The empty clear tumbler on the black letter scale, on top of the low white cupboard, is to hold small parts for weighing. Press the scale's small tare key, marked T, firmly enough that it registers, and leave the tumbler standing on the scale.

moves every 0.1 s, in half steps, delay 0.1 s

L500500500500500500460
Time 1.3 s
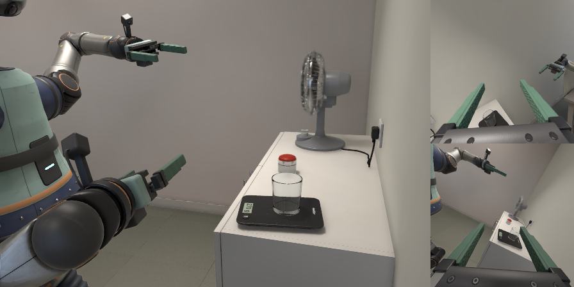C516 R472551391522507597593467481080e397580343 L472510485570507429429515432080e377504575

L504510499502498503460
L513526498504496507460
L525546498506494513460
L535566499508492516460
L540584495512490521460
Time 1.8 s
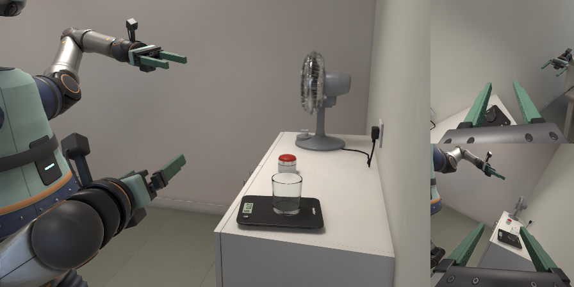C516 R472551391522507597593467481080e397580343 L476517485571515432430513430043e379500574

L542594494514490524461
L541600492515488526500
L539602491513488527500
L537602490513488527500
L531604489515488526500
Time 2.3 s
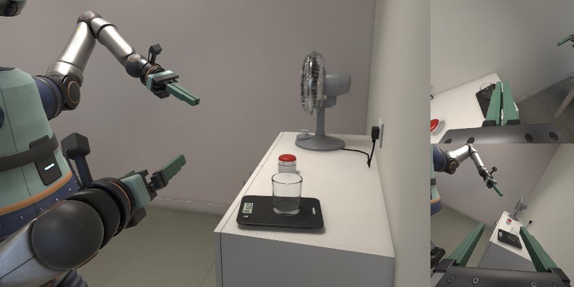C516 R472551391522507597593467481080e397580343 L487544482572539442435506424000e398489565

L528604489514488524500
L527604487514488524500e593496441
L526604485515488526500e593510441
L524602482515488526500e589520442
L524602482513488527500e584530442
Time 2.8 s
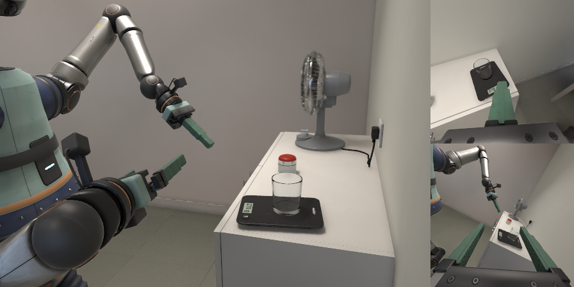C516 R472551391522507597593467481080e397580343 L495574478564564458444502417000e428486546

L524604482513488527500e581552456
L526594481513490523500e573570473
L523580480512490521500e561576486
L519562485509492518500e546566489
L515546490507494514500e532554494
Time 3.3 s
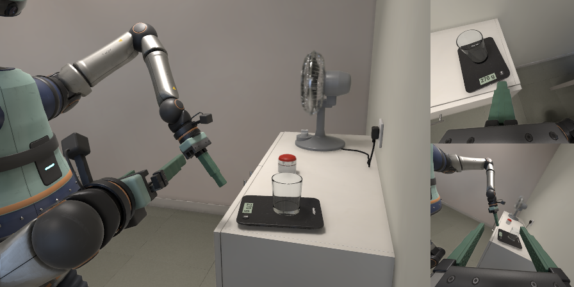C516 R472551391522507597593467481080e397580343 L501597473553580471452500412000e444500539

L510526493e518534498
L505510497501500502500e506514501
Le501504502
hold
hold
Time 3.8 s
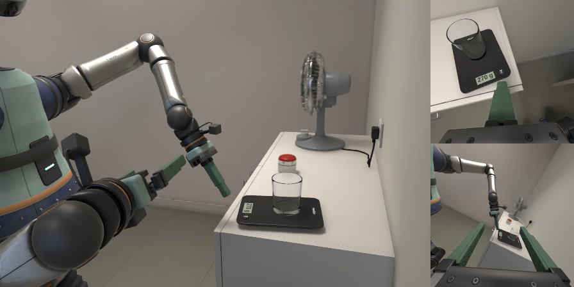C516 R472551391522507597593467481080e397580343 L503602471549583474453500412000e449508538

R500500500 L500498500
Re502504499 Le496500501
R500498500e505508497 Le494502502
Re507512496 Le491506501
Re509514496 Le489506502
Re509518496 Le488508503
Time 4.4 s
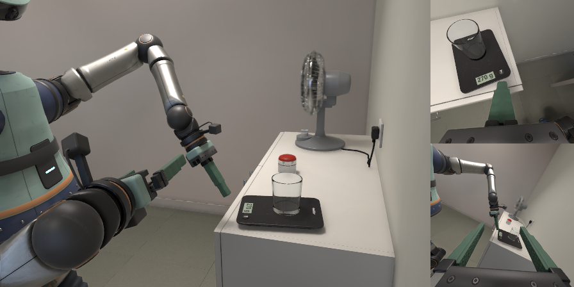C516 R472551391522507597593467481080e398583343 L503601471549583474453500412000e447509539

Re511520495 Le485510503
Re513522494 Le485514503
Re516522495 Le483516504
Re516522495 Le482518505
Re516522495 Le483520507
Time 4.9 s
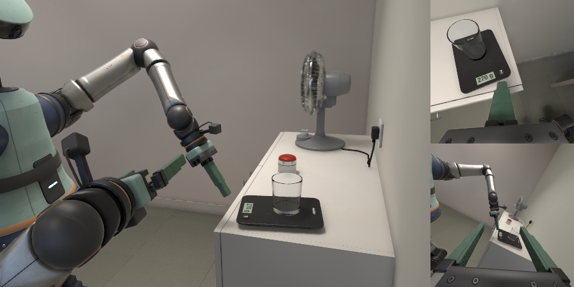C516 R472551391522507597593467481080e401587341 L503601471549583474453500412000e444512539

Re514522496 L498500501e483522507
Re514520496 Le486524507
R498500501e512518497 L500500500e487524506
Re511516498 Le489522505
Re511514498 Le491520504
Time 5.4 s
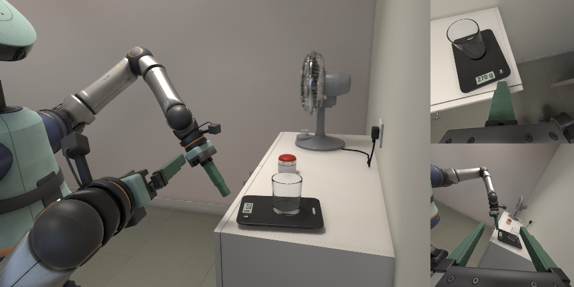C516 R472551392522507597593467481080e406594340 L503601471549583474453500412000e439519541

R500502500e509510499 L500502500e492516503
Re504508499 Le497512502
hold
hold
hold
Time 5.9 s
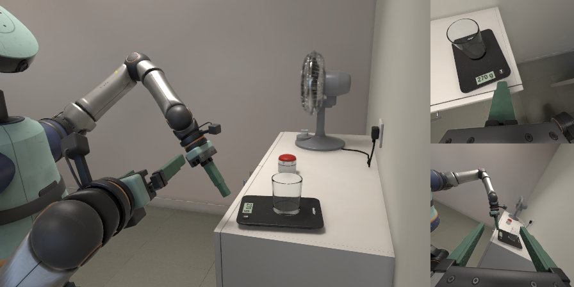C516 R472551391522507597593467481080e407595340 L503601471549583474453500412000e438521542

hold
L511502495500502500500e508518502
L523504487499506498500e518530502
L535510484499508498500e524530496
L542514480499510498500
L543522479499512498500
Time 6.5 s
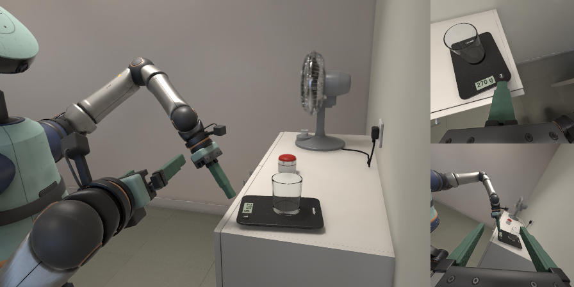C516 R472551392522507597593467481080e407595340 L509603469549582471449500414000e443527541

L537526480498512497500
L524528486498510497500
L513528494499506498500
L506528498499504498500
L502528499
